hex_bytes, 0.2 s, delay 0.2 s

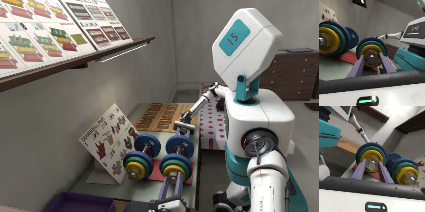R 62 596 865, -23 0 -97, -93 -28 22, 45. L 0 593 593, 23 0 97, 86 -47 -20, 56. Base. Camera 695, -4 40 92, 99 10 0

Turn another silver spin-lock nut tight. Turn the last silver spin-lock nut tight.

7FE7FD7FB8067FEC5E8EF7FE8018057FB813C36BB0800800800
